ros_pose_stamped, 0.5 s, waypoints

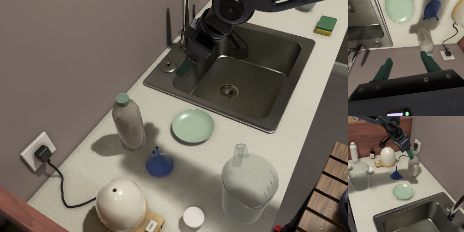R 716 -2 298, 49 6 -87, -23 97 -6, 76. Camera 377 486 801, 40 -49 -77, -82 -58 -5
pose: {position: {x: 0.7163, y: -0.0022, z: 0.2982}, orientation: {x: -0.120, y: 0.959, z: 0.001, w: 0.257}}
gripper: {position: 0.0760}

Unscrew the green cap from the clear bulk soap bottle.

pose: {position: {x: 0.7690, y: 0.0525, z: 0.2866}, orientation: {x: 0.376, y: 0.900, z: 0.126, w: 0.183}}
gripper: {position: 0.0680}
